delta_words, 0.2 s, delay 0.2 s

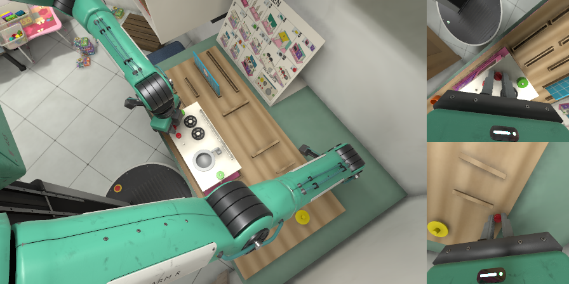R 307 791 161, 0 100 0, 43 0 90, 16. L -169 673 309, 0 100 0, 29 0 96, 18. Base. Camera 1620, -5 93 35, 100 6 0

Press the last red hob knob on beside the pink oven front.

R up 11 close 16 L up 9 away 1 tipaway 0 open 14 B500500500
